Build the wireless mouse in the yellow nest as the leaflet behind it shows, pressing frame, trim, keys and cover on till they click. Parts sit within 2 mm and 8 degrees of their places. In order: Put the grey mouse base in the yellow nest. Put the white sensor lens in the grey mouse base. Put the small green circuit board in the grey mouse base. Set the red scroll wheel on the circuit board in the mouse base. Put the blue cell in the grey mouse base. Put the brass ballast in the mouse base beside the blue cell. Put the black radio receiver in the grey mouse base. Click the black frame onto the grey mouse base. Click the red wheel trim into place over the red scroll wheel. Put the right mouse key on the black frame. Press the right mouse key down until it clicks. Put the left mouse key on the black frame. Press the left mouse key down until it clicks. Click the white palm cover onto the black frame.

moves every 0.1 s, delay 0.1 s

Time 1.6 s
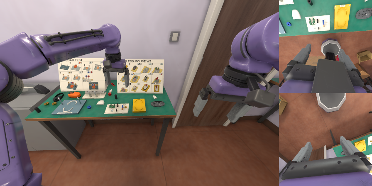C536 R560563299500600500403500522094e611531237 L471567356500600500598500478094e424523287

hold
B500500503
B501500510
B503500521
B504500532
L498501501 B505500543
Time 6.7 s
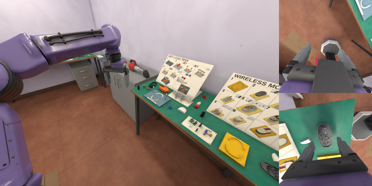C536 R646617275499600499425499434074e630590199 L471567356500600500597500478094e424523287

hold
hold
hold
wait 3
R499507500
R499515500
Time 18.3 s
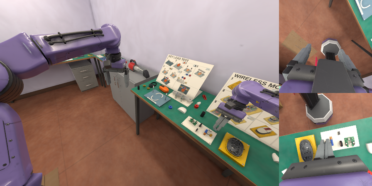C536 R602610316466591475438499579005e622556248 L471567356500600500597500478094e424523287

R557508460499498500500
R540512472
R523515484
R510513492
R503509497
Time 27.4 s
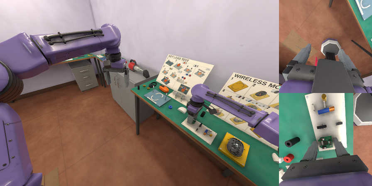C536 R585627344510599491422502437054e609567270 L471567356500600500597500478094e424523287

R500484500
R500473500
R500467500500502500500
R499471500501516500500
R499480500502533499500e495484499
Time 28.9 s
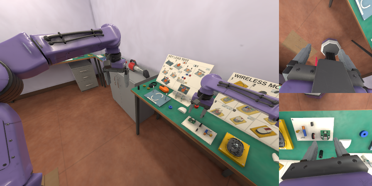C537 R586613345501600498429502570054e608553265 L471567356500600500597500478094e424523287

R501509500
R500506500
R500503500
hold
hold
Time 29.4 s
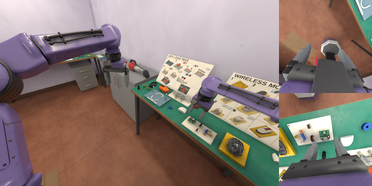C537 R587615345500600500437500578054e609553264 L471567356500600500597500478094e424523287

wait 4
R501507500
R501515500
R501525499
R501529499
R500526499
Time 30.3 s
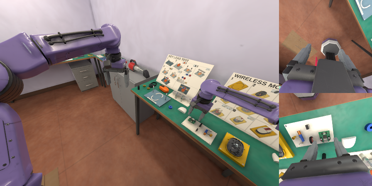C537 R587620345500600500437500578054e609554265 L471567356500600500597500478094e424523287

R500519500e503509501
R500511500e503507500
hold
hold
R500500500500500500482
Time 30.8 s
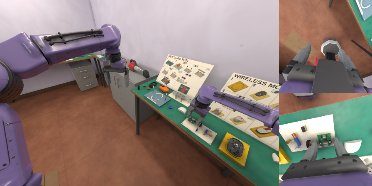C537 R587627345500600500437500578054e610557265 L471567356500600500597500478094e424523287

hold
hold
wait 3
R500492500
R500483499
R502469498
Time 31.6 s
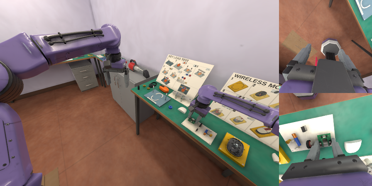C537 R587627345500600500437500578039e610557265 L471567356500600500597500478094e424523287

R506461493
R520465481e514488477
R535477467e527497464
R550490454
R559498445500500500500
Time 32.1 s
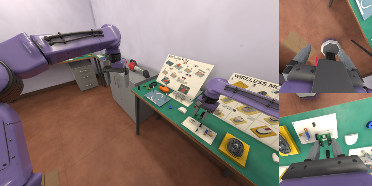C537 R592614340500600500437500578039e614552259 L471567356501600500597499478094e424523287

R563501441
R563502439e533523434
R559502443e527528440
R552504450
R537508465
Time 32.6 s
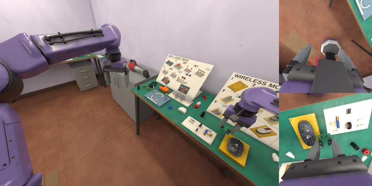C536 R617613317500600501437499578039e628559233 L471567356500600500597500478094e424523287

R523511478
R510511490
R504508496
hold
hold
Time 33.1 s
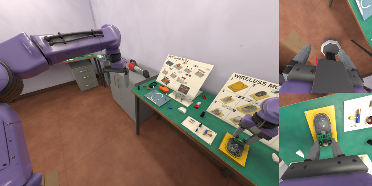C537 R627617308500600500437500578039e632565224 L471567356500600500597500478094e424523287

hold
hold
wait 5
R500505499
R500510499500500501500
R500514499
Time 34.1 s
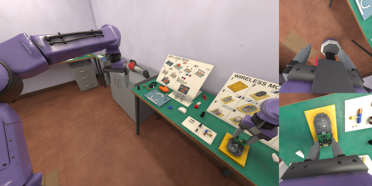C536 R627618307500600500437500578039e632566224 L471567356500600500597500478094e424523287

R500515499
R500513499
R500511500
R499507500
hold
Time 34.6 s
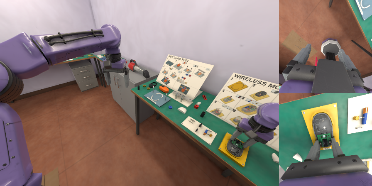C536 R627624307499600500437499578039e632567223 L471567356500600500597500478094e424523287

hold
hold
R500500500500500500508
hold
hold
hold
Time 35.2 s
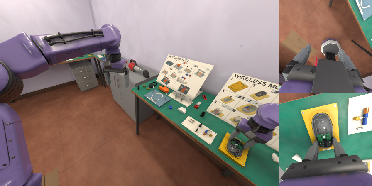C537 R627624307499600500437499578047e632567223 L471567356500600500597500478094e424523287

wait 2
R500499500
R500492500
R499483500
R496473503
R489468508
R474474520
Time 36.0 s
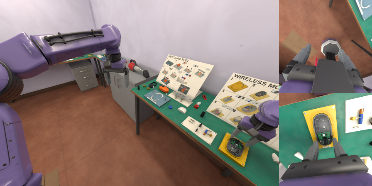C536 R626619308499600500437499578047e632566224 L471567356500600500597500478094e424523287

R458484533500500500474e488477536
R444493545500500499500e481474549
R436497551e475476557
R438499549e472479555
R445499542e473485548
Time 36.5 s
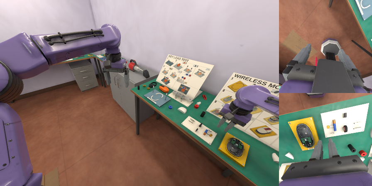C537 R607612323500600500437500578021e626556238 L471567356500600500597500478094e424523287

R460500530
R474500519
R487500511
R494500506
hold
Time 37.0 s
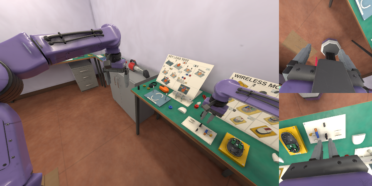C537 R594612333500600500437500578021e618552252 L471567356500600500597500478094e424523287

hold
hold
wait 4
R500507500
R500514500
R500524499
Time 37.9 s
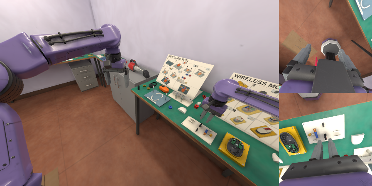C536 R594613334500600500437500578021e617552253 L471567356500600500597500478094e424523287

R500529499500499500500
R500526499
R500519500e503510502
R500511500
hold
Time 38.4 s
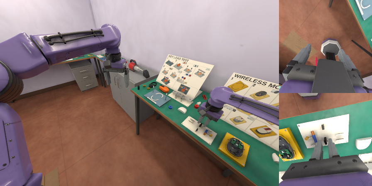C537 R594623333500600500436500577021e618555254 L471567356500600500597500478094e424523287

hold
R500500500500500500486
hold
hold
R500500500
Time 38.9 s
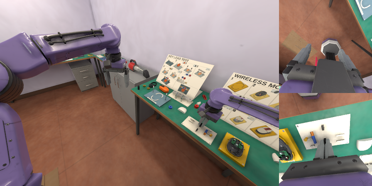C536 R594624333500600500436500577006e619556254 L471567356500600500597500478094e424523287

R500500500500500500497
hold
hold
R500493500500500499508
R500485500
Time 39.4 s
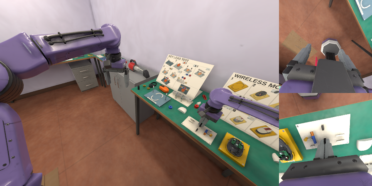C536 R594624333500600500436500577006e619556254 L471567356500600500597500478094e424523287

R501471499
R503461497
R512462490e504490485
R524470481
R540484468
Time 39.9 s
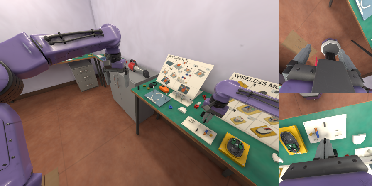C537 R596612332501600500436500577006e618551252 L471567356500600500597500478094e424523287

R552493458500501500500
R559499452e528522447
R560502451499501500500
R553505456
R543507464
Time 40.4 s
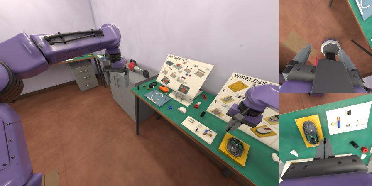C536 R617609315500600501437499578006e628557234 L471567356500600500597500478094e424523287

R528510476
R516511487
R507510495
R503507498
R500504500
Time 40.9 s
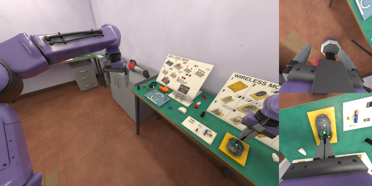C536 R626613307501600500437500578006e631564223 L471567356500600500597500478094e424523287

hold
hold
R500500500
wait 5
R500504500
R500509500
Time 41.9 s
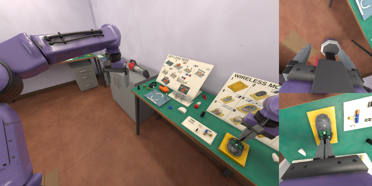C537 R627614307501600500437500578006e631564223 L471567356500600500597500478094e424523287

R500514499
R500515499
R499514500
R499511500
R499507500
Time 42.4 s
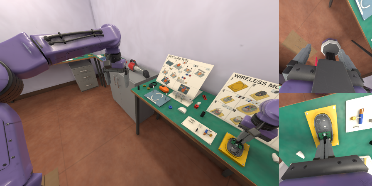C536 R626619307501600500437500578006e631565223 L471567356500600500597500478094e424523287

hold
hold
R500500500500501501500
R500500500
hold
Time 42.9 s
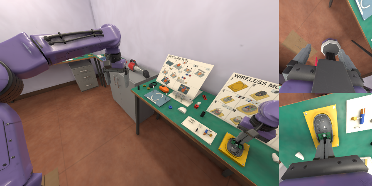C536 R626620307500600500438500578006e632566223 L471567356500600500597500478094e424523287

R500500500500500500500
R500500500500500500510
R500500500500500500508
hold
hold
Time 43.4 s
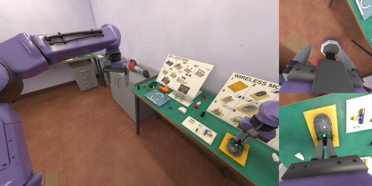C536 R626620307500600500438500578014e632566223 L471567356500600500597500478094e424523287

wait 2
R500496500
R500490500
R498484501
R494480503
R483482510497499503500e495487517
R468488518493498508500e490480533
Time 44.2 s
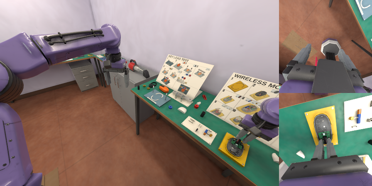C536 R626616307500600500438500578014e631564224 L471567356500600500597500478094e424523287

R452495527488497514503e484478549
R440499533485497518500e476477562
R439500535485497518500e473485563
R445502531488498515500
R459505523493499510500
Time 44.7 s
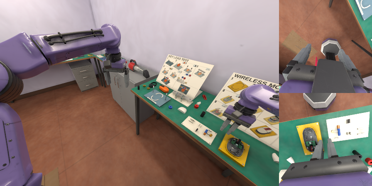C537 R608613317483597484435501576017e624556242 L471567356500600500597500478094e424523287

R475508514
R488509507
R495507502500500501500
R499505501
hold
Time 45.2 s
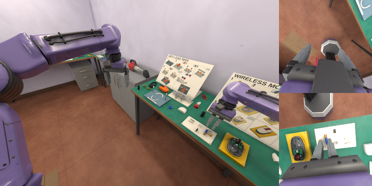C536 R597616324475594478434500576017e619556253 L471567356500600500597500478094e424523287

hold
hold
hold
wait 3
R495505496499500501500
R491511492
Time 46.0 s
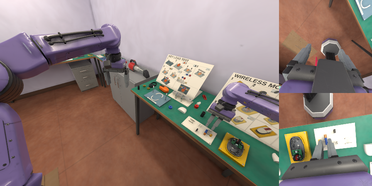C537 R597617324474594478434500575017e619556253 L471567356500600500597500478094e424523287

R488519489498500502500
R488524489498500502500
R491524492
R495519496
R499511499
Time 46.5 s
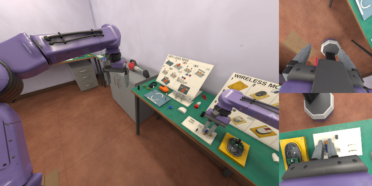C536 R593625320472593476434500575017e621558252 L471567356500600500597500478094e424523287

hold
R500502499
R500501499500500500483
hold
R500500500
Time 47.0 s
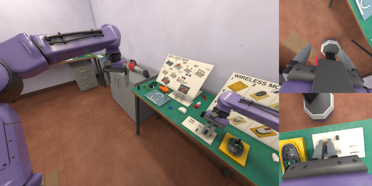C536 R593627320472593475434500575010e621559252 L471567356500600500597500478094e424523287

hold
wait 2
R500493500
R500484500e500497498
R501470499500499500500
R502460498500496501500
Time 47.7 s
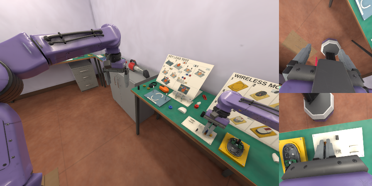C537 R593625320472593475434500575009e621558252 L471567356500600500597500478094e424523287

R506462494500482500500
R510471490500466500500e495493504
R514484487500453500500
R516492487499447500500
R517497487499445500500
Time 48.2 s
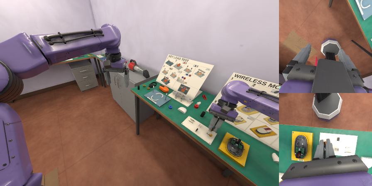C536 R596612317480593469415500553009e620555252 L471567356500600500597500478094e424523287

R517499487499444499500e502505500
R517500488500444499500e507510495
R517500489500445500500e510513491
R518500490500445500500e512515488
R517500491500445500500e514517484
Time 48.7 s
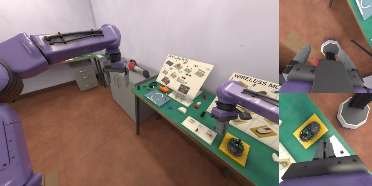C537 R602611312509593464403500476009e621557251 L471567356500600500597500478094e424523287

R516500491500444500500e516521480
R515500492500444499500
R515500492500444499500
R515501493500444499500
R514501493500444500500
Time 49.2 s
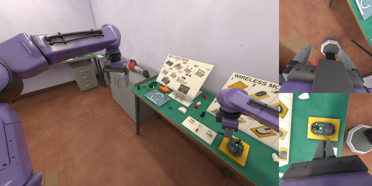C537 R609612309532593481449500414009e627566243 L471567356500600500597500478094e424523287

R513500493500445500500
R512500493500445500500
R512500493500445499500
R513502491500448499500
R514504489500454499500
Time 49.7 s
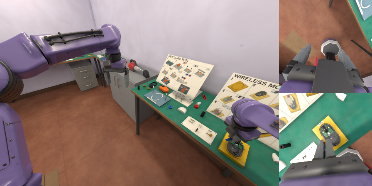C536 R614612306536593509524501403009e632575227 L471567356500600500597500478094e424523287

R511508490500468499500
R508511492
R504510496
R502507498
hold
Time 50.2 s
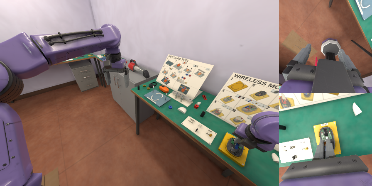C536 R619615302530593524562500422009e633578213 L471567356500600500597500478094e424523287

hold
R500501500
hold
hold
hold
hold
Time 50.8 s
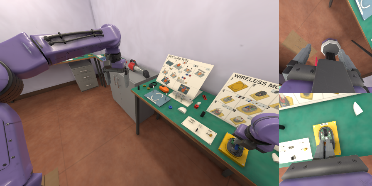C536 R619616302530593524562500422009e633578212 L471567356500600500597500478094e424523287

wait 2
R499505500
R498511500
R498514499
R499512499
R499508499
hold
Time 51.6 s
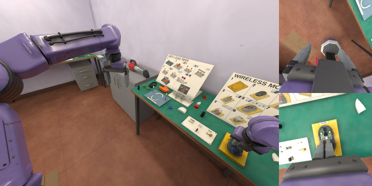C537 R618620302530593524562500422009e633578212 L471567356500600500597500478094e424523287

R499505500
R500506500
R500510500
R500513500
R500512500499500501500
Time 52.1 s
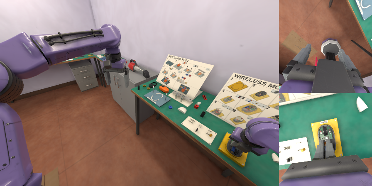C536 R618622302530592524562500422009e633579212 L471567356500600500597500478094e424523287

hold
hold
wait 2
R500504500
R500501500
R500500500
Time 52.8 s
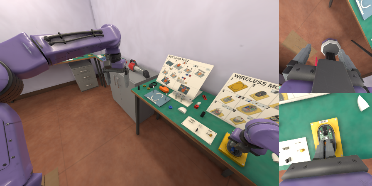C536 R618623302530592524562500422009e633579212 L471567356501600500597500478094e424523287

R500500500500500501510
R500500500500500500506
hold
R500500500
hold
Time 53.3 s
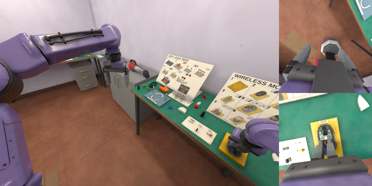C536 R618623302529593523562500422015e633579212 L471567356500600500597500478094e424523287

hold
R500499500
R500493500
R500485500
R498475502501505501500
R496470505502512502500
R492475509504526505500e502497525
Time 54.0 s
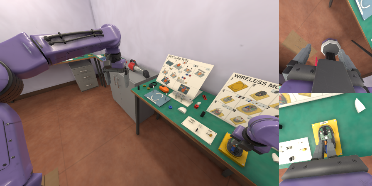C536 R618618302529593523560501420015e633578212 L471567356500600500597500478094e424523287

R488484512506539508508e500498532
R485493514506548511500
R483497515506552512500
R483498514505553514500
R482498514504553515500
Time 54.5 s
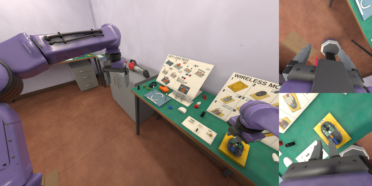C537 R613612307528595513506512401023e633577224 L471567356500600500597500478094e424523287

R481499514502553517500
R480499515501552518500e494492525
R479500517500548519500e494496523
R479501517499543518500
R483505514499529513500
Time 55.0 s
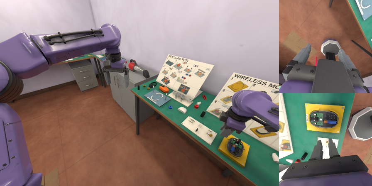C537 R605612314509600501437506423023e631573235 L471567356500600500597500478094e424523287

R489508510500516507500
R494508505
R497507502
hold
hold
